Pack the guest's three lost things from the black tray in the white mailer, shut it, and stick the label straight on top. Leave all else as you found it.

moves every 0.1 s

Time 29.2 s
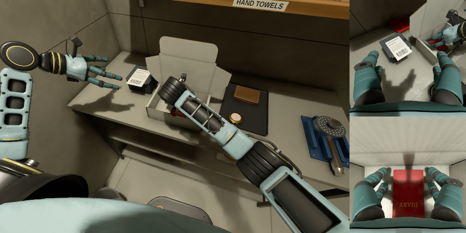C554 R505620357518582554595500468080t519452631i519548631m481554631r481446631e552589277 L438582358566557549559500419112t519566631i519434631m481434631r481566631e392595270 E516554

R500481497t500485501i500518500m500512500r500488500
R500469495
R500460494t500493500e501486508
R499454493t500496499e500482510
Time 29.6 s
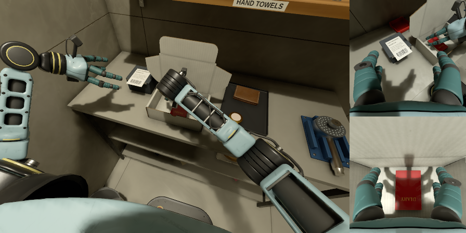C554 R505611356518582555595500468112t519436632i519565631m481566631r481434631e552587279 L438582358566557549559500419112t519566631i519434631m481434631r481566631e392595270 E516554

R501452493500500500500
R508459491
R519469489501500500500
R535481486502499500500
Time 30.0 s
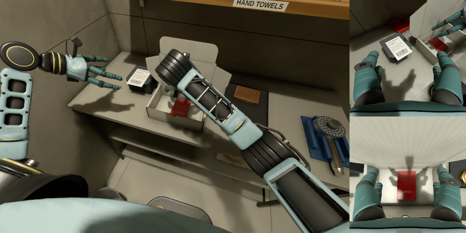C554 R507597353518582555595501469112t519434631i519566631m481566631r481434631e554583281 L438582358566557549559500419112t519566631i519434631m481434631r481566631e392595270 E516554

R549488482503499500500
R560495479503499500500e551518483
R565499477503500499500e555517478
R566503477503500499500e555515473
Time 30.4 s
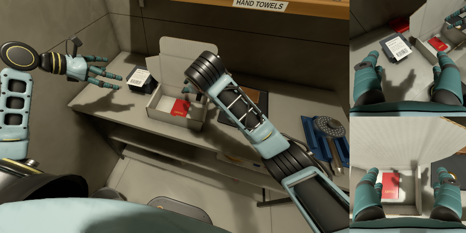C554 R525594347516580558595502470112t519434631i519566631m481566631r481434631e570588276 L438582358566557549559500419112t519566631i519434631m481434631r481566631e392595270 E516554

R565506477502499499500e553514468
R565509478501499499500e551513463
R564513481501500498500e548510460
R562520490e541507461
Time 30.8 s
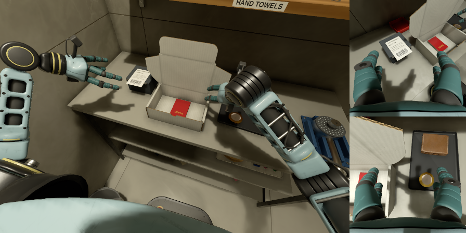C554 R547596340516578561596502471112t519434631i519566631m481566631r481434631e587593264 L437582358566557549559500419112t519566631i519434631m481434631r481566631e392595270 E516554

R558526502500502497500e533504466
R552529518500503497500e521501479
R546528532500504498500e510498492
R540522542500505499500e500495506
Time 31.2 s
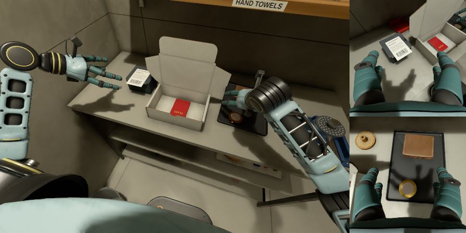C554 R565605345520577560595500469112t519434631i519566631m481566631r481434631e596594256 L437582358566557549559500419112t519566631i519434631m481434631r481566631e392595270 E516554

R535515546501505499500e493492515
R527508541501505500500e491492518
R519504531
R510501518501502500500
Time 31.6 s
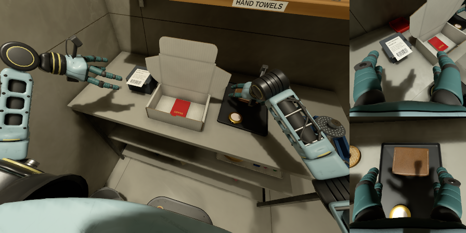C554 R576610359524578559593499463112t519434631i519566631m481566631r481434631e594591261 L437582358566557549559500419112t519566631i519434631m481434631r481566631e392595270 E516554

hold
R501499501
hold
hold
Rm500506497r500494497
